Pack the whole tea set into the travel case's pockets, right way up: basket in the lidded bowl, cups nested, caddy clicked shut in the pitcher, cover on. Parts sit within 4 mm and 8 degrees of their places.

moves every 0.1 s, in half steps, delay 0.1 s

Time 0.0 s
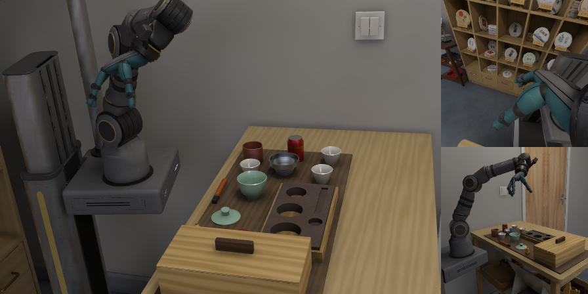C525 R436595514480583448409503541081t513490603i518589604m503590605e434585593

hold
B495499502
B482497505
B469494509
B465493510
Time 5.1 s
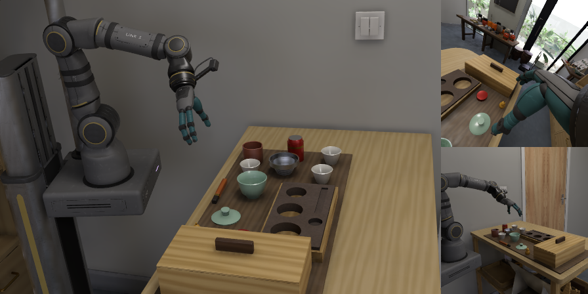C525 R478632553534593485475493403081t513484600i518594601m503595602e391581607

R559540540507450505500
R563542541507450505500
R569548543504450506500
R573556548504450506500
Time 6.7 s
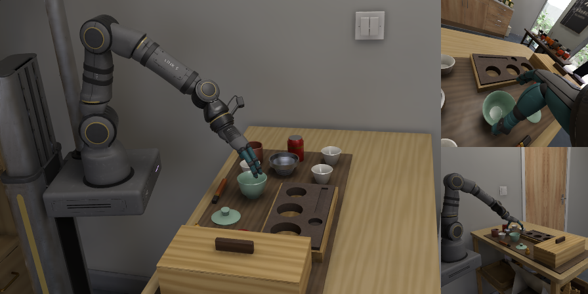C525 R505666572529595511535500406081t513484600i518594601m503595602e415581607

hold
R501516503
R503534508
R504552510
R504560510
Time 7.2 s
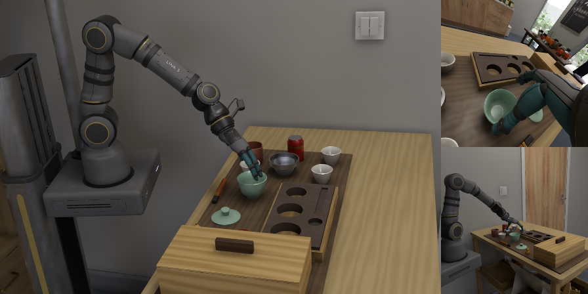C525 R505669573529595511535500406081t513484600i518594601m503595602e416581608

R502562505
R501556503
R500538500
hold
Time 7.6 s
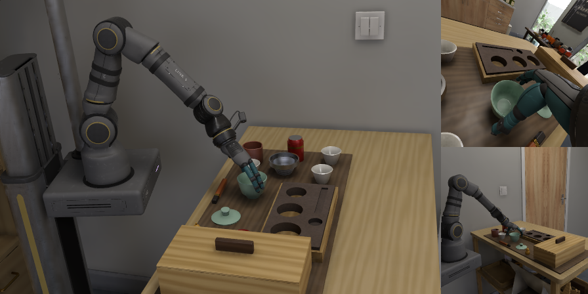C525 R505678574529595511535500406081t513484600i518594601m503595602e423583609

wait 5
R501500498
hold
hold
Rt500505503i500492503m500492502
Rt501510504i501491503m500491502
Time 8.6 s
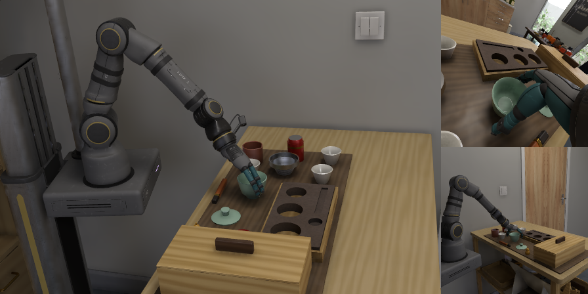C525 R505680574529595511535500406081t513484600i518594601m503595602e424584609

Rt501509503i502491503m499491502
Rt502517504i501491502m499492501
Rt502517503i501491502m500492501
R503500499t501515503i500491502m500493501
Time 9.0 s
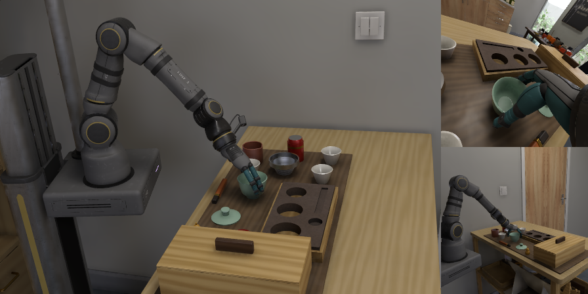C525 R505680574529595511535500406079t514493604i519585604m503585604e424584609

Rm500493501
Ri500490502m500493501
R501500498i500492502
Ri500493501
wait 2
R502480494
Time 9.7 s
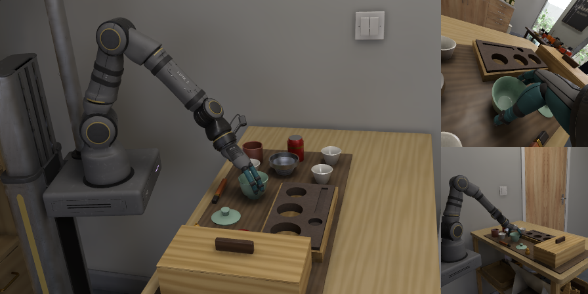C525 R505680574529595511535500406075t514495605i520585604m503580605e425584609

R504462484500502500500
R512444455500506500500
R521440422500508500500
R530448389500510500500
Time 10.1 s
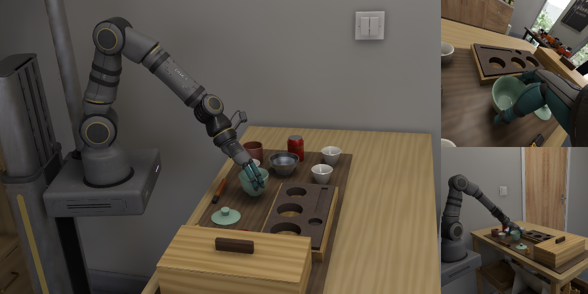C525 R506676572529595510534500406075t514495605i520585603m503580605e422583608

R535460372500510500500
R537472362500510500500
R539476358500510500500
R540478356498510499500
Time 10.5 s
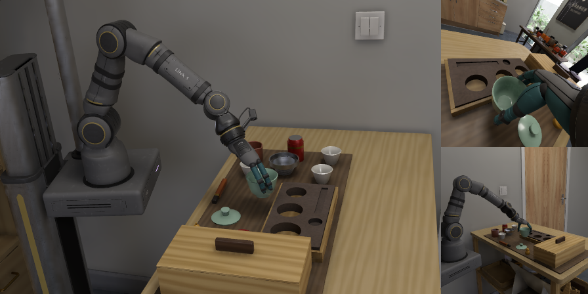C525 R511668553529595509528501404075t514495605i520585603m503580605e427585603

R540480356498510499500
R536486359499508497500
R535496367501508498500
R527508399
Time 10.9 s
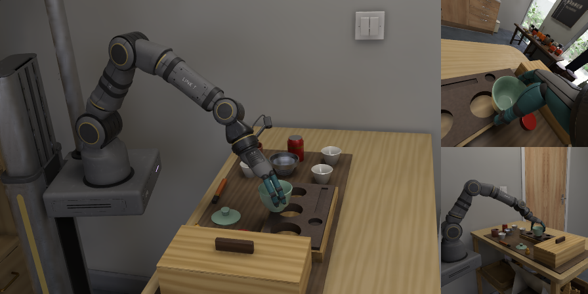C525 R518665530529595507523500403075t514495605i520585603m503580605e436591593

R517520431
R508520464498500499500
R505516483
hold
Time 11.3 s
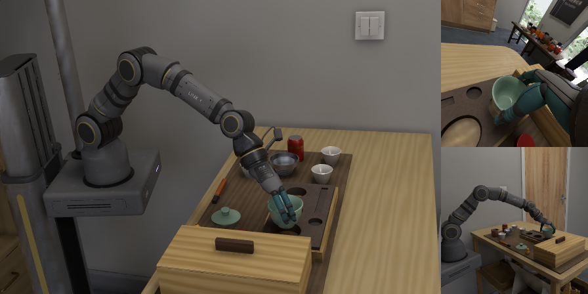C525 R521667517530595507521501402075t514495605i520585603m503580605e440598584

hold
hold
hold
hold
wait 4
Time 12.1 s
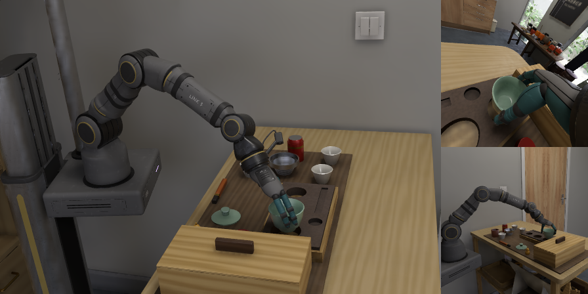C525 R522669516530595507521500402075t514495605i520585603m503580605e441599584

R497512503498500499500
R495524507497500501500
R495536507
R497540503497502501500
R499538502
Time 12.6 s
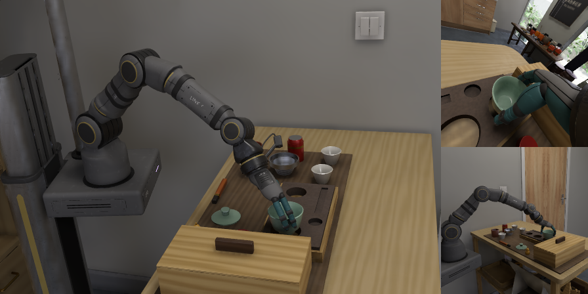C525 R521672516530595506521499402075t514495605i520585603m503580605e442599584

R500532500
R500520500500500500500
R500510500
hold
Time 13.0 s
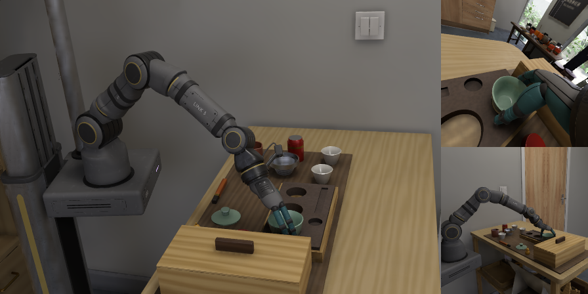C525 R521677517530595505521499402075t514495605i520585603m503580605e444601585

hold
Rt500509502i500495501m500495500
Rt500503501i500498501m500498500
Rt499500500i500501500m500501500
Rt499500500i500501500
Ri500501500m500502500
